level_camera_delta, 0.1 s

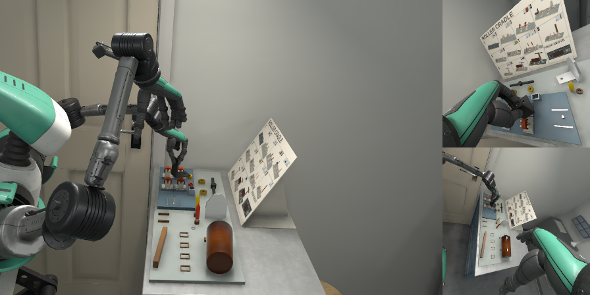R -119 343 996, 0 100 -1, 49 1 87, 96, tips 15 -12 123, 21 106 124, 4 106 125, -13 107 122, -28 104 102. L -97 634 1505, 0 100 1, -84 1 -54, 0, tips 15 -40 124, 24 -54 125, 6 -54 125, -10 -43 56, -22 -42 51. Base. Camera 1648, 4 35 93, 99 -10 0

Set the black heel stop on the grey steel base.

R500500500t500500500 L497499526500480500500t506459474i494522489m498521488r500500500l501501501
